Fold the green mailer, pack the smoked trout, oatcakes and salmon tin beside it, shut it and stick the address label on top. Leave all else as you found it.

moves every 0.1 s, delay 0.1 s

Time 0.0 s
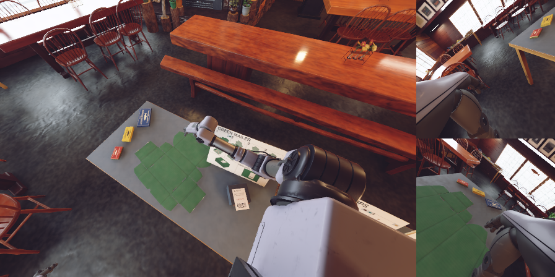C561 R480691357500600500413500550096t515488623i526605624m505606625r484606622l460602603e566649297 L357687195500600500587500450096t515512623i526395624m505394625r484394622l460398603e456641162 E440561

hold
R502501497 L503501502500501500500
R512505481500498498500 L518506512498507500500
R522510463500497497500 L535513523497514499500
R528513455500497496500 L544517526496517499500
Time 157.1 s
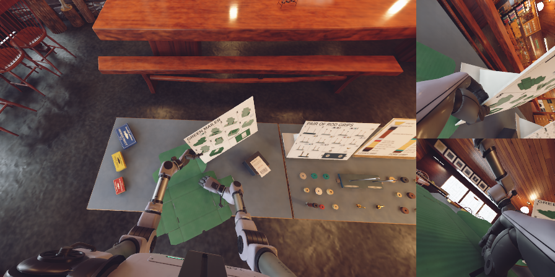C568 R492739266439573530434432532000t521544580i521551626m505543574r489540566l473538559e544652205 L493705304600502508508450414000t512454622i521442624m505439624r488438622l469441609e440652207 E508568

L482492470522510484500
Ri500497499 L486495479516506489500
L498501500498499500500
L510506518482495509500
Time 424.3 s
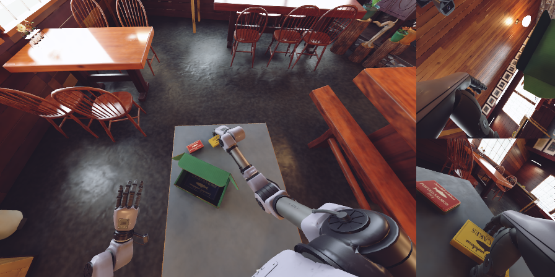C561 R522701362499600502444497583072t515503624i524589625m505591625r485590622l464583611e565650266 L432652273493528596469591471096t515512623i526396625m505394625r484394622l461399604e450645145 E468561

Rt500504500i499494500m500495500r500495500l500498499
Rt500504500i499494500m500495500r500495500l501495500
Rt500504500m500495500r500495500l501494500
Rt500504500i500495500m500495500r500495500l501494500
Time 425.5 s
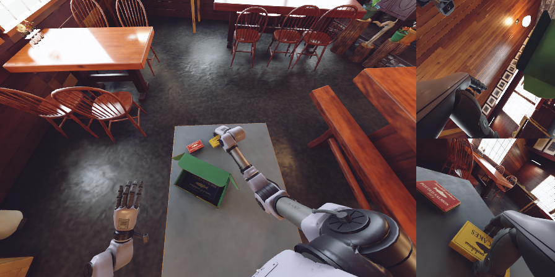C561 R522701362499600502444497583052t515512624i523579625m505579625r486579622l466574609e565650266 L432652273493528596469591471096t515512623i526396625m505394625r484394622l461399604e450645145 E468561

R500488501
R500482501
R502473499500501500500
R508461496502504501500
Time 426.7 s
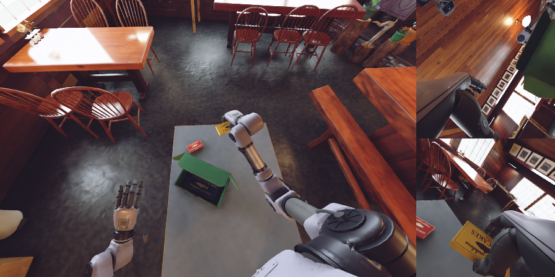C561 R532654357497599515461485591051t515513625i523578625m505579625r486579622l467573609e577649266 L432652273493528596469591471096t515512623i526396625m505394625r484394622l461399604e449645145 E468561

R513446494504507501500
R513446494504507501500
R511456494503506501500
R506477497
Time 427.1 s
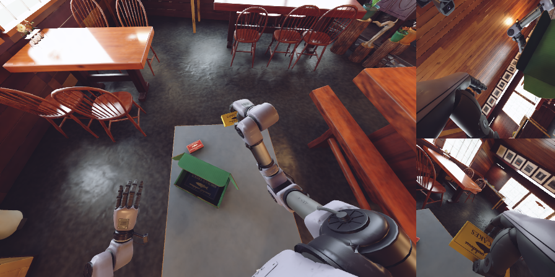C561 R537633354497598521470479593051t515513625i523578625m505579625r486579622l467572609e578646274 L432652273493528596469591471096t515512623i526396625m505394625r484394622l461399604e450645145 E468561

R502493499500501500500
hold
hold
hold
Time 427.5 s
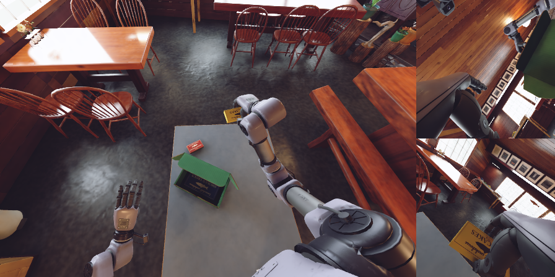C561 R539625353497597523474478594051t515513625i523578625m505579625r486579622l467572609e579644277 L432652273493528596469591471096t515512623i526396625m505394625r484394622l461399604e450645145 E468561

hold
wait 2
B500502500
B499507499
R499500500 B497516497
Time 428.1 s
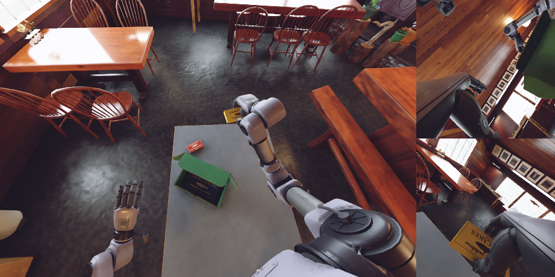C561 R539625353497597522474478594051t515513625i523578625m505579625r486579622l467572609e579644277 L432652273493528596469591471096t515512623i526396625m505394625r484394622l461399604e450645145 E468561

B495526494
B494535493
B492543491
B491551490
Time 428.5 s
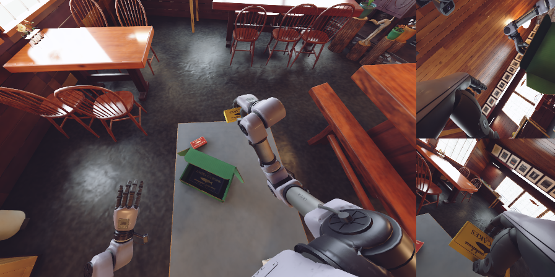C561 R539625353497597522474478594051t515513625i523578625m505579625r486579622l467572609e580644279 L432652273493528596469591471096t515512623i526396625m505394625r484394622l461399604e451645146 E468561

B490557489
B489563488
B489566486
B489567486
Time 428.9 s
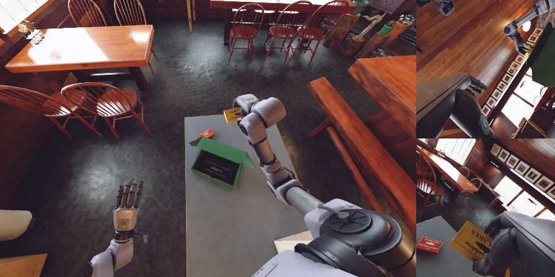C561 R539625353497597522474478594051t515513625i523578625m505579625r486579622l467572609e581644280 L432652273493528596469591471096t515512623i526396625m505394625r484394622l461399604e453645147 E468561

B488567486
B489564487
B490561488
B490559488
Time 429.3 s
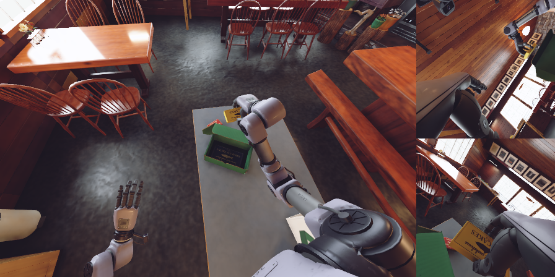C561 R539625353497597522474478594051t515513625i523578625m505579625r486579622l467572609e578644277 L432652273493528596469591471096t515512623i526396625m505394625r484394622l461399604e450645145 E468561

B491552490
B492546491
B493537492
B495528494
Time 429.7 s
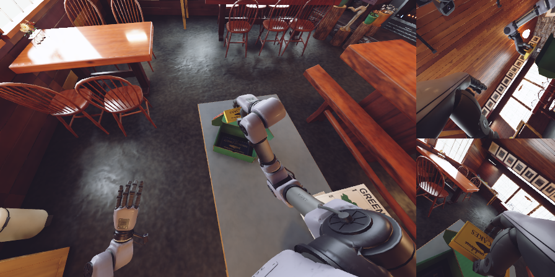C561 R539625353497597522474478594051t515513625i523578625m505579625r486579622l467572609e580644279 L432652273493528596469591471096t515512623i526396625m505394625r484394622l461399604e451645146 E468561

B497518496
B498509498
hold
hold
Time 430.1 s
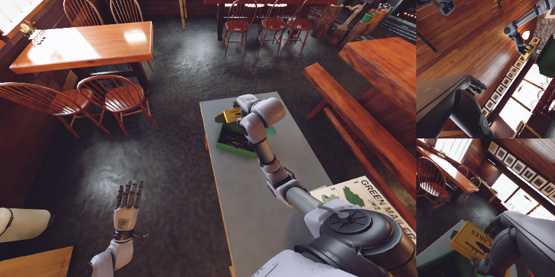C561 R539625353497597522474478594051t515513625i523578625m505579625r486579622l467572609e578644277 L432652273493528596469591471096t515512623i526396625m505394625r484394622l461399604e450645145 E468561

hold
hold
hold
hold
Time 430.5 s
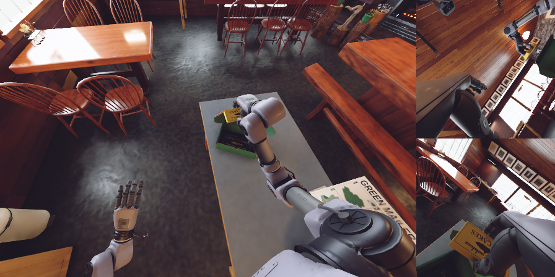C561 R539625353497597522474478594051t515513625i523578625m505579625r486579622l467572609e578644277 L432652273493528596469591471096t515512623i526396625m505394625r484394622l461399604e450645145 E468561

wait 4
Rt505543486
hold
hold
hold
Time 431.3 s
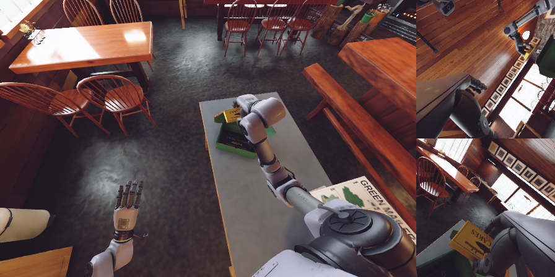C561 R539625353497597522474478594051t515513624i523579625m505579625r486579622l467572609e578644277 L432652273493528596469591471096t515512623i526396625m505394625r484394622l461399604e450645145 E468561

hold
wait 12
R496506494497507502500
R493513486494514504500
R491519475494516505500
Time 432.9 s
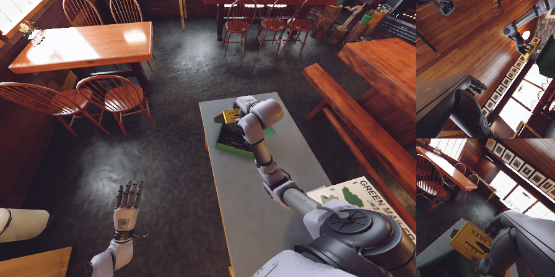C561 R538627351497598520482480596051t516513624i523579625m505579625r486579622l467572609e575645275 L432652273493528596469591471096t515512623i526396625m505394625r484394622l461399604e449645145 E468561

R495524468496516503500
R500532466498516501500
R504538471500515500500
R508542482502514498500
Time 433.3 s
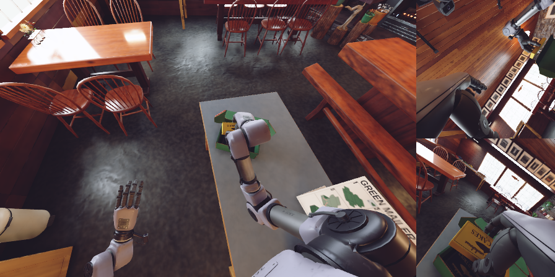C561 R537638339496599516506484599051t516513624i523579625m505579625r486579622l467572609e556652257 L432652273493528596469591471096t515512623i526396625m505394625r484394622l461399604e450645145 E468561

R512545493503512497500
R514545504505510497500
R515544513505508497500
R515541521505506498500
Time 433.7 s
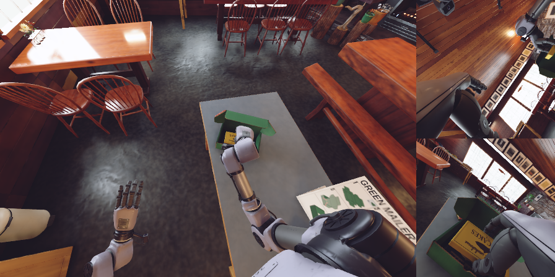C561 R542658337503598521522478595051t516513624i523579625m505579625r486579622l467572609e559654237 L432652273493528596469591471096t515512623i526396625m505394625r484394622l461399604e450645145 E468561

R515538526506505498500
R514532526505504498500
R512529524503503498500t503542486i498475494
R508528520497502501500
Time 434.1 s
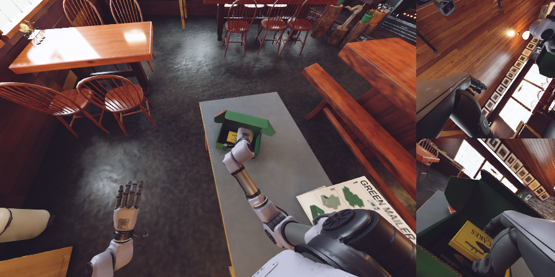C561 R549674348508596527527471592051t516513624i523579625m505579625r486579622l467572609e571655240 L432652273493528596469591471096t515512623i526396625m505394625r484394622l461399604e450645145 E468561

R505529515491501503500
R503527512488501504500
R503525509488500504500
R503519507491500503500
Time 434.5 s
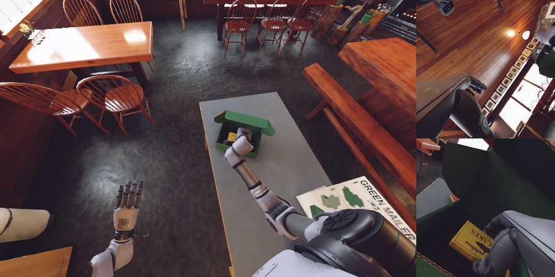C561 R551686354504599514530485594051t515513624i523578625m505579625r486579622l467572609e574654248 L432652273493528596469591471096t515512623i526396625m505394625r484394622l461399604e450645145 E468561

R502514505493500502500
R501510504495500501500
R500508503496500501500
R500507502
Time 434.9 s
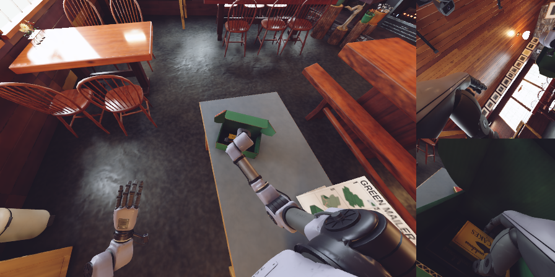C561 R551693355501600504530496595051t515513624i523578625m505579625r486579622l467572609e575653254 L432652273493528596469591471096t515512623i526396625m505394625r484394622l461399604e450645145 E468561

R500507501
R500507500
R500506500
R500504500
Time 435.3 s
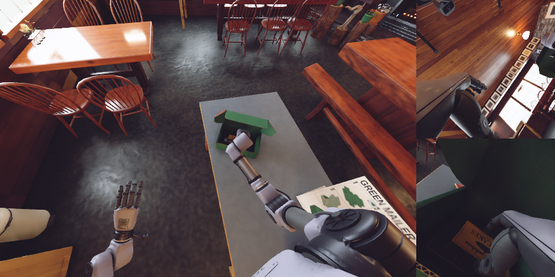C561 R551696356501600503530497595051t515513624i523578625m505579625r486579622l467572609e575652255 L432652273493528596469591471096t515512623i526396625m505394625r484394622l461399604e450645145 E468561

hold
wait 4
R501499500
hold
hold
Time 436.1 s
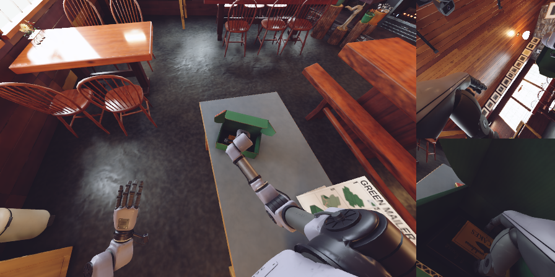C561 R551697356501600503530497595051t515513624i523578625m505579625r486579622l467572609e575652255 L432652273493528596469591471096t515512623i526396625m505394625r484394622l461399604e450645145 E468561

R500500501
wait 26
R500500500t502533492i499481496m500489497r500495500
Rt500511499i500493499m500496499r500498500
Rt500499500i500501500m500501500r500501500
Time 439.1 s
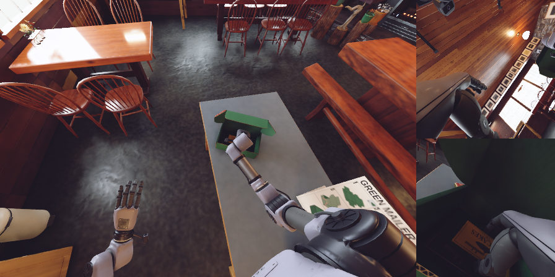C561 R552697356501600503530497595051t515513624i523579625m505579625r486579622l467572609e575652255 L432652273493528596469591471096t515512623i526396625m505394625r484394622l461399604e450645145 E468561

Rl500501500
Rt500501500i500501500m500501500r500501500l500502500
Rt500501500i500501500m500501500r500501500
Rt500499500i500503500m500503500r500503500l499504500
Rt500495500i501507500m500507500r499506500l498508500
Rt500492500i501509500m500509500r499509500l497513500
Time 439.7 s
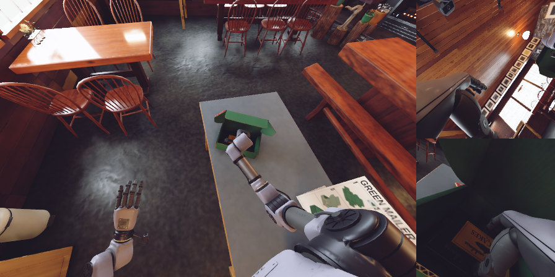C561 R552697356501600503530497595057t515509624i524581625m505581625r486581622l466575609e575652255 L432652273493528596469591471096t515512623i526396625m505394625r484394622l461399604e450645145 E468561

Rt500492500i501510500m500510500r499511500l497513499
Rt500494500i501509500m500509500r499509500l498510498
Rt500497500i500505500m500505500l499505499
Rt500499500i500501500m500501500r500501500
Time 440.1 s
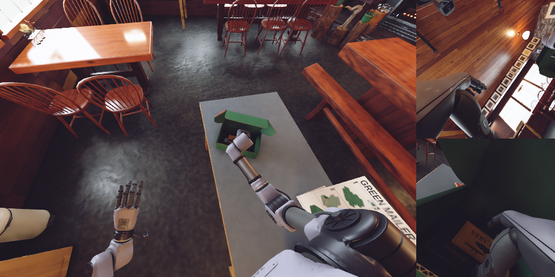C561 R552697356501600503530497595077t515501624i525593625m505593625r485593622l463590608e575652255 L432652273493528596469591471096t515512623i526396625m505394625r484394622l461399604e450645145 E468561

Rl500501500
R500499500 L499501499499501500500
R500493500i500499500 L496506492493503502500
R500485499501500500500 L492511485487506504500
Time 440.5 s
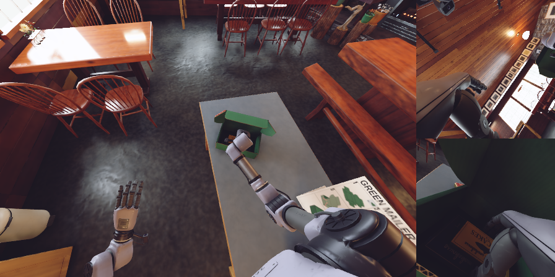C561 R552696356501600503530497595079t515500624i525594625m505594625r485594622l462592608e575652255 L432652273493529596469590471096t515512623i526396625m505394625r484394622l461399604e449645145 E468561

R499475495507500498500 L489514481484508505500
R499468491514500495500 L489515481484508505500
R499464489517500494500 L490515481484508504500
R498466487517500495500 L491515482483508504500
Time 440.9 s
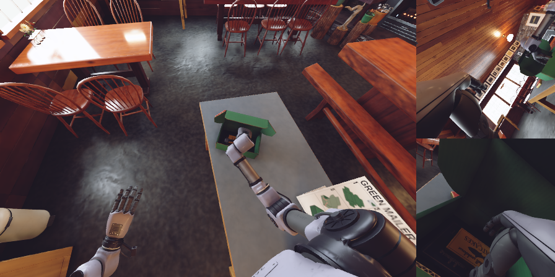C561 R552686354505599514530486594078t515500624i525593625m505594625r485594622l462592608e576653251 L428659265501548588459580456096t515512623i526396625m505394625r484394622l461399604e439637138 E468561

R494473478511500497500 L491514483483508505500
R493481469504501498500 L490514483484508505500
R503484466503504495500 L490515482484508505500
R516485469504507490500 L490515482484508505500
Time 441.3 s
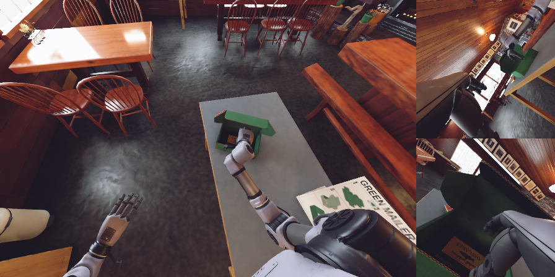C561 R550674345510595530529469590078t515500624i525593625m505594625r485594622l462592608e572655237 L424666257507569572448564444096t515512623i526396625m505394625r484394622l461399604e431631135 E468561

R520481475504508487500 L492515483484508504500
R516478482502507486500 L491515484484508504500
R513474488500506485500 L490515484483508505500
R512471491499505484500 L491515484483508505500
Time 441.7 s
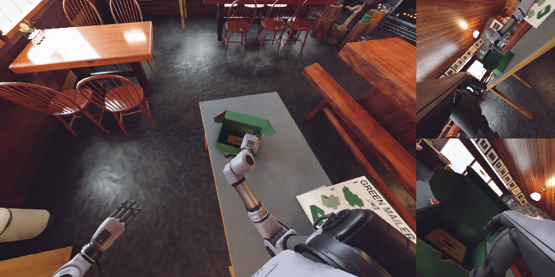C561 R558665334530590533532459585078t515500624i525593625m505594625r485594622l462592608e569654227 L420673248509585552437546438096t515512623i526396625m505394625r484394622l461399604e427628136 E468561

R512467492498503483500 L492515484484508505500
R512466492497502484500 L492515483484508504500
R514464490496501484500 L491515483484508504500
R515462488495500484500 L492516484483508505500
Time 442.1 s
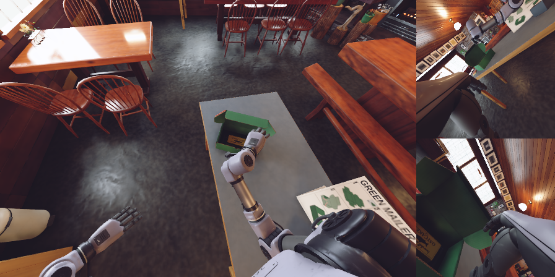C561 R564651330552581528526454585078t515500624i525593625m505594625r485594622l462592608e564654228 L416680240508595529426525437096t515512623i526396625m505394625r484394622l461399604e426631141 E468561

R517463486495499485500 L492516484483508505500
R517465485496498486500 L493515485485508504500
R511479490497499491500 L496509490490505503500
R504494496 L499503497
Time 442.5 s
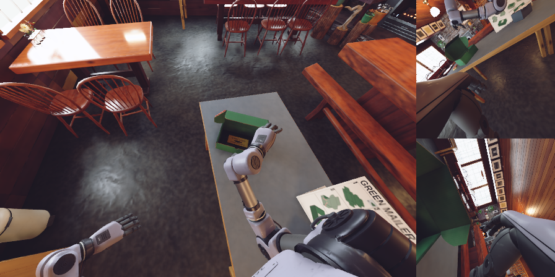C561 R572634324569569525514455588078t515500624i525593625m505594625r485594622l462592608e562654228 L412688232503600505418506443096t515512623i526396625m505394625r484394622l461399604e429637149 E468561

R500500500500500500500
hold
L500500500
R500500500
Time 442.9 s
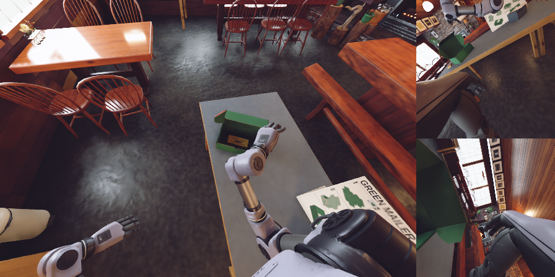C561 R573632323570567524512456589078t515500624i525593625m505594625r485594622l462592608e563654228 L412688231502600501417502444096t515512623i526396625m505394625r484394622l461399604e430639151 E468561

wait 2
B502500496
B506502489
B509503481
B512504474
B515505468
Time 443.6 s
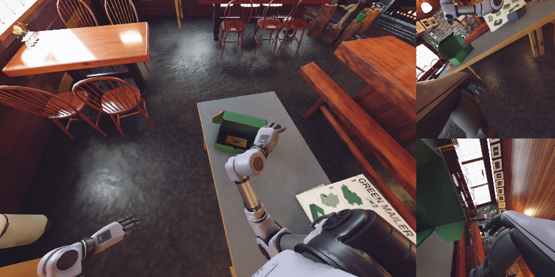C561 R573632323570567524512456589078t515500624i525593625m505594625r485594622l462592608e563654228 L412688231502600501417502444096t515512623i526396625m505394625r484394622l461399604e430639151 E468561

B519507462
B522508456
B525508449
B527509443
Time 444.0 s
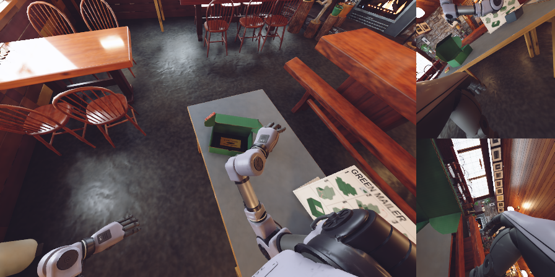C561 R573632323570567524512456589078t515500624i525593625m505594625r485594622l462592608e563654229 L412688231502600501417502444096t515512623i526396625m505394625r484394622l461399604e430639151 E468561

B529509439
B531510436
B534511431
B536511426
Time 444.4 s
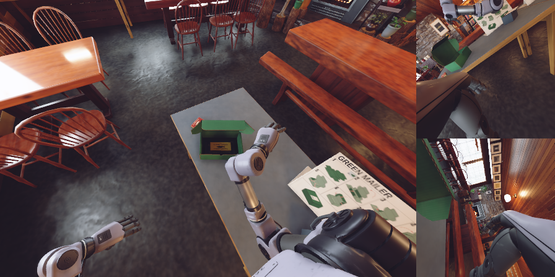C561 R573632323570567524512456589078t515500624i525593625m505594625r485594622l462592608e563654229 L412688231502600501417502444096t515512623i526396625m505394625r484394622l461399604e430639151 E468561

B538511423
B538512421
B539512419
B540512418
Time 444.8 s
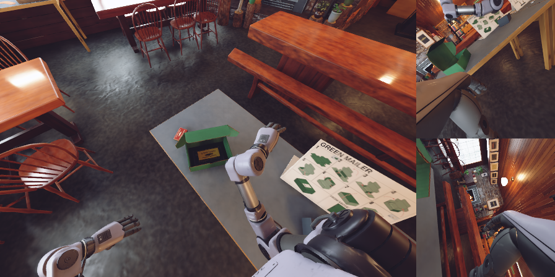C561 R573632323570567524512456589078t515500624i525593625m505594625r485594622l462592608e563654228 L412688231502600501417502444096t515512623i526396625m505394625r484394622l461399604e430639151 E468561

B542512415
B541512416
B540512418
B540512418
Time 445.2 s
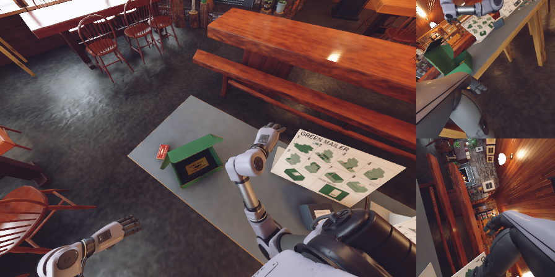C561 R572632323570568524512456589078t515500624i525593625m505594625r485594622l462592608e563654228 L412688231502600501417502444096t515512623i526396625m505394625r484394622l461399604e431639151 E468561

B539512419
B538511421
B536511426
B536511426
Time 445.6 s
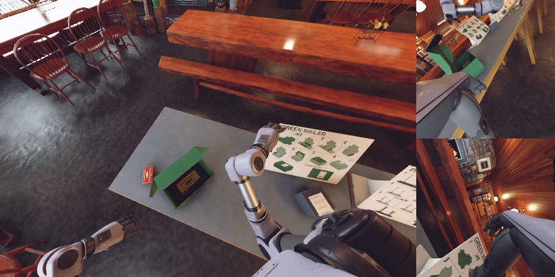C561 R572632323570568524512455589078t515500624i525593625m505594625r485594622l462592608e563654228 L412688231502600501417502444096t515512623i526396625m505394625r484394622l461399604e431639151 E468561

B534511431
B532510435
B529509439
B526508446
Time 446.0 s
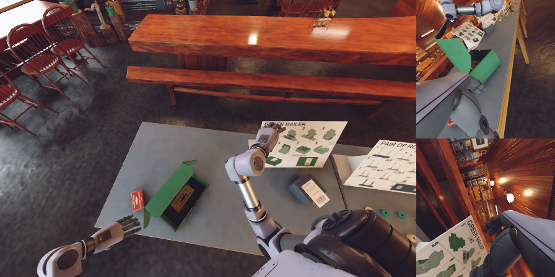C561 R573632323570567524512456589078t515500624i525593625m505594625r485594622l462592608e563654228 L412688231502600501417502444096t515512623i526396625m505394625r484394622l461399604e430639151 E468561

B524508450
B521507457
B517506464
B515505469
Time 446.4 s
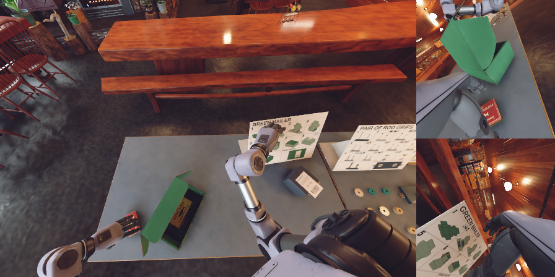C561 R572632323570567524512455589078t515500624i525593625m505594625r485594622l462592608e563654228 L412688231502600501417502444096t515512623i526396625m505394625r484394622l461399604e431639151 E468561

B511504476
B508503483
B505502490
hold
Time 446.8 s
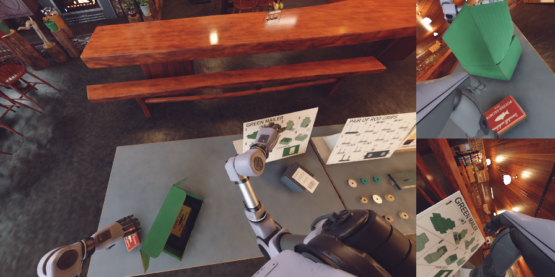C561 R573632323570567524512455589078t515500624i525593625m505594625r485594622l462592608e563654228 L412688231502600501417502444096t515512623i526396625m505394625r484394622l461399604e430639152 E468561

hold
hold
hold
hold
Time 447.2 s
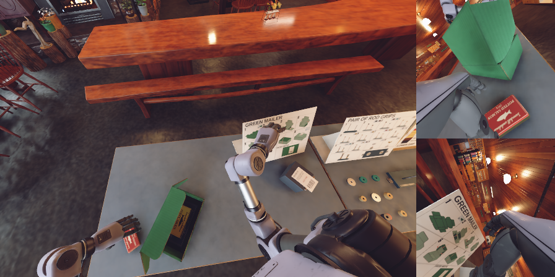C561 R573632323570567524512456589078t515500624i525593625m505594625r485594622l462592608e562654229 L412688231502600501417502444096t515512623i526396625m505394625r484394622l461399604e430639151 E468561

hold
E502500
E515501
E538503
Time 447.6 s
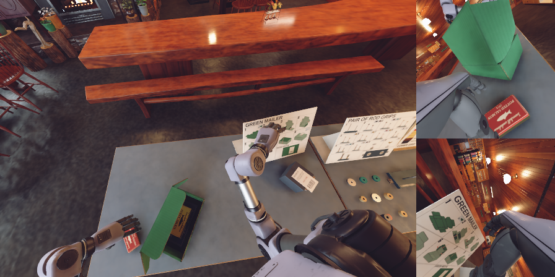C561 R573632323570567523513456589078t515500624i525593625m505594625r485594622l462592608e562654228 L412688231502600501417502445096t515512623i526396625m505394625r484394622l461399604e430639151 E468561

E569505
E600507
E625508
E644509
